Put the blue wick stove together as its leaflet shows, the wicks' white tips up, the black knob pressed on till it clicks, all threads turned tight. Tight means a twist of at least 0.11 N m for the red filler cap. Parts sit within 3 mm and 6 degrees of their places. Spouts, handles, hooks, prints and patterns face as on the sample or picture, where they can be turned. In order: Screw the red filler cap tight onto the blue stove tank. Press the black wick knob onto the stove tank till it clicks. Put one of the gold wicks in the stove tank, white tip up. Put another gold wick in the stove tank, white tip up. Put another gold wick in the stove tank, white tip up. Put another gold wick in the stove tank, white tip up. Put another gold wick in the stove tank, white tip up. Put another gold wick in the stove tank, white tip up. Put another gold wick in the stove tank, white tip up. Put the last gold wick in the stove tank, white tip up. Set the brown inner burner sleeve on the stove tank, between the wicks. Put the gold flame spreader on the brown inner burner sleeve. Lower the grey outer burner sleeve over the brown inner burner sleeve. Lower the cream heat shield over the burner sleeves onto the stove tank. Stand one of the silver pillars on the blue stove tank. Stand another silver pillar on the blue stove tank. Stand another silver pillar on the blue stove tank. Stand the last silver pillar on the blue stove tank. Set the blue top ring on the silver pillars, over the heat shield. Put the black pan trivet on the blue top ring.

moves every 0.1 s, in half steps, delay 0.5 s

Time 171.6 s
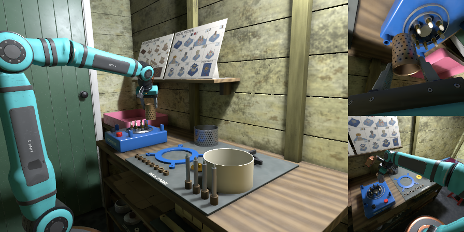C510 R458542564505585552400500509057

hold
hold
hold
hold
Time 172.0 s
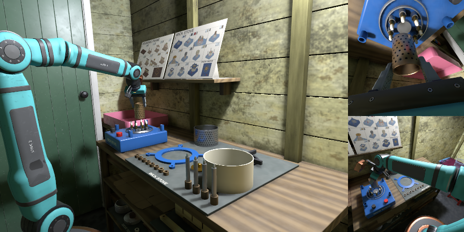C510 R445543571505585553400500509057

hold
R500498496
R501498495
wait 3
R499502498
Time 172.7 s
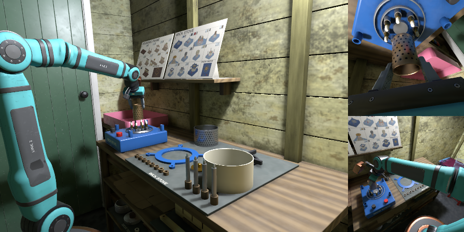C510 R443544571505585553400500509057

R499510498
R499522498
R499536498
R499550498
R499560498
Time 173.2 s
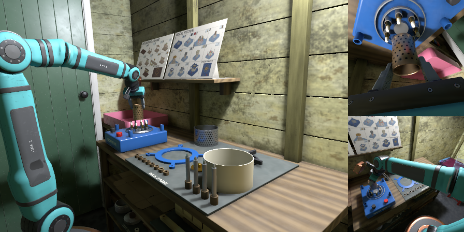C510 R444544571505585553400500509057

R499558498
R499550498
R499536498
R499524498
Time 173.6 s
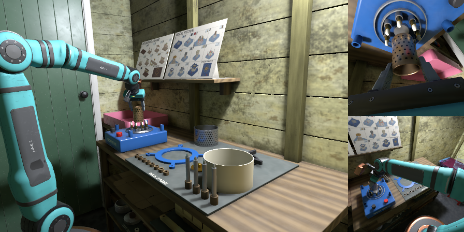C510 R444550571505585553400500509057

hold
hold
hold
R498500497500500500513
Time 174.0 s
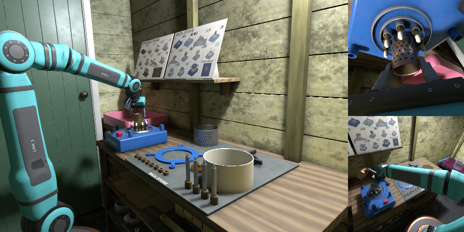C510 R444558571505585553400500509057

hold
R499498498
hold
R499494498
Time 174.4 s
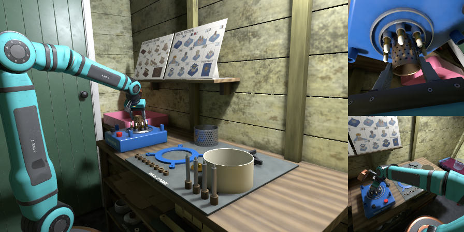C510 R444561571505585553400500509057

R499486498
R501472497
R501454495
R506442487
R522448466496498500500
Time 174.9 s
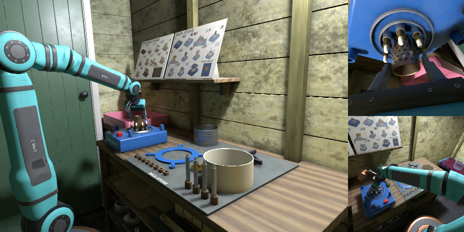C510 R444561571505585553400500509070

R540464442491494501464
R558486417487492501500
R568504399486490499500
R573518392484490500500
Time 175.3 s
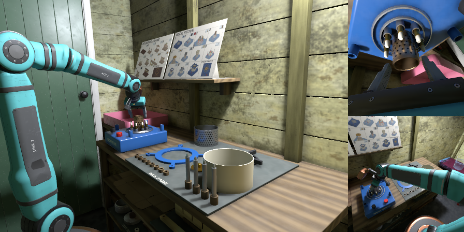C510 R444556571505585553400500509070

R574526389484490500500
R574530389482490501500
R574534389481490500500
R575536391481490500500
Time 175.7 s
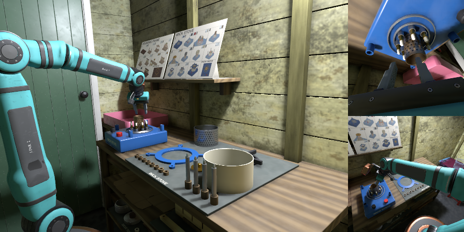C510 R451551561503587549400500506034

R575538391483490499500
R575538391482490497500
R574540389482490497500
R573538392480490498500
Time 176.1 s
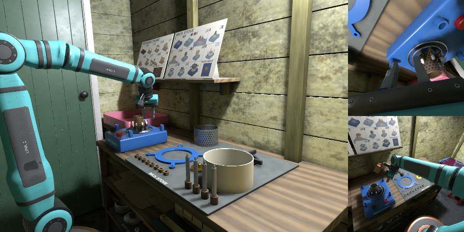C510 R465556540499592539400500499034

R575538391480490498500
R575538391482490497500
R576538390482490497500
R575534388482490497500
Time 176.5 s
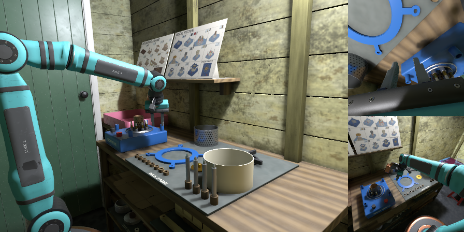C510 R478563522498595530400500493034

R576532390482490497500
R576530390482490497500
R576528390481488495500
R576528390481488495500
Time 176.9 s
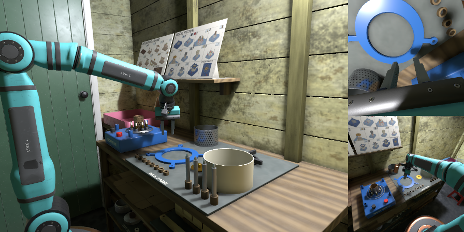C510 R490569503497598520401500486034

R576528390483490494500
R571530397485492495500
R563532409489494497500
R546532436492496498500
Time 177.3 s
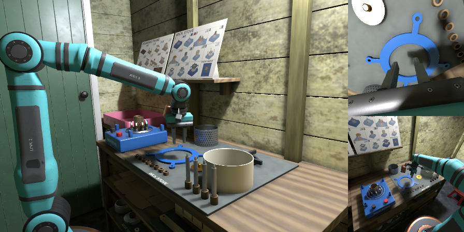C510 R504575484498599511402500480034

R528528460
R510518482
R503508493
hold
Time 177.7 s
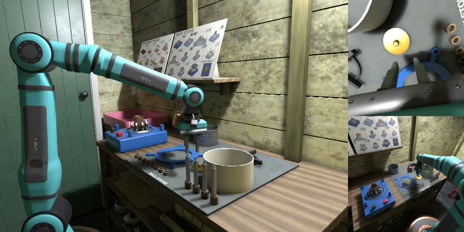C510 R514579468500600503403500475034

hold
hold
hold
hold
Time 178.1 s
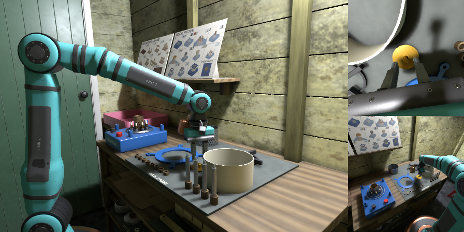C510 R519584462500600500403500474034

R497498502
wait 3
R498502501
R497508499
R497520499
R497528499
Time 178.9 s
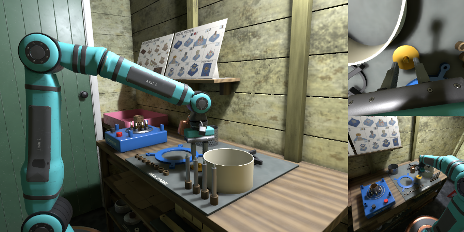C510 R519584462500600500403500474034

R498528501
R498520501
R498510501
hold
hold
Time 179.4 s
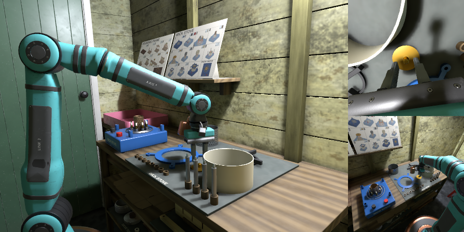C510 R519586462500600500403500474034

R497498499500500500475
hold
hold
hold
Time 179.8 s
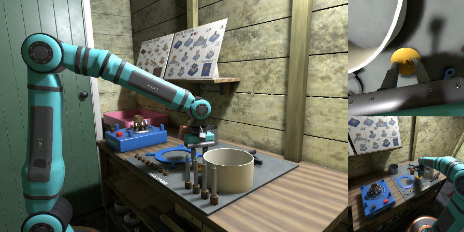C510 R519590462500600500403500474034

R498498501
hold
hold
hold
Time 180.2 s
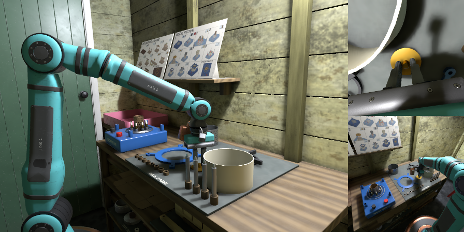C510 R519590462500600500403500474013

R498496501
R497486502
R492472507
R477454528
R460442554
R442438579
R431442595
R424450603
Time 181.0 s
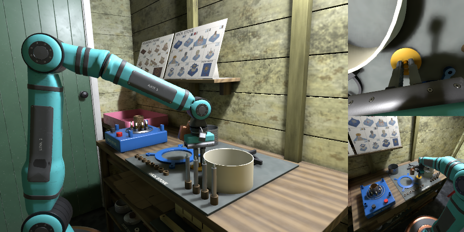C510 R519589462500600500403500474013

R422456607
R421458610
R421458610
R421458610
